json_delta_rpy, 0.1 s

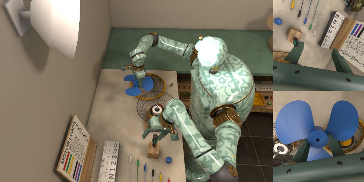R 487 -140 1021, 0 -1 -100, 30 -95 1, 47. L 456 273 1084, 42 4 -91, 91 4 42, 72. Base. Camera 552 761 1964, -4 -66 -75, -100 8 -2

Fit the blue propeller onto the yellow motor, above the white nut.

{"right": {"position": {"x": -15.2, "y": 17.5, "z": 2.3}, "grip": 0.34}}
